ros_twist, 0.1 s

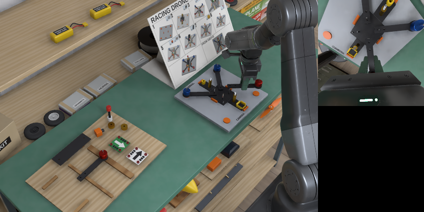R 480 -312 926, 0 0 -100, 72 -70 0, 17. Base. Camera -73 733 2004, 47 -50 -73, -72 -70 1

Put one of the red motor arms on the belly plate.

twist: {linear: {x: -0.005, y: -0.001, z: -0.016}, angular: {x: 0.00, y: 0.00, z: 0.00}}
gripper: {position: 0.000}
cmd_vel: {linear: {x: 0.000, y: 0.000}, angular: {z: 0.00}}
